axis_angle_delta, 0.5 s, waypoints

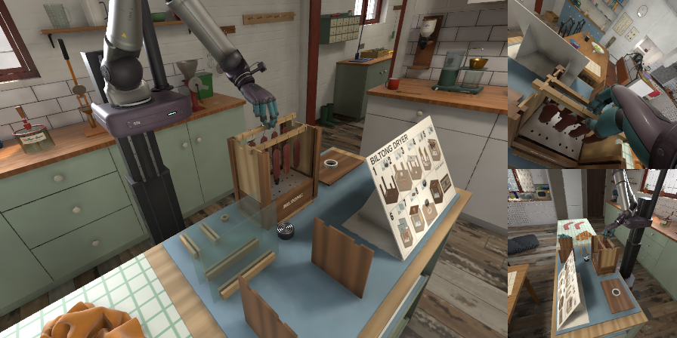R 412 295 315, 17 1 -99, 99 -1 16, 6, tips 14 36 124, 23 57 125, 5 58 125, -10 42 56, -22 42 51. Base. Camera 969 -214 597, -68 53 -51, 65 76 -8

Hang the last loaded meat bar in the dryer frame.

position: 0.2 0.1 -0.8; rotation: -0.68 -0.05 -0.73 1.2; gripper: 0.0; thumb: 0.2 2.5 -1.1; index: -0.2 -1.2 -0.5; middle: 0.0 -1.3 -0.7; ring: 0.0 0.0 0.0; little: 0.1 -0.1 0.1
base: 0.0 0.0 0.0
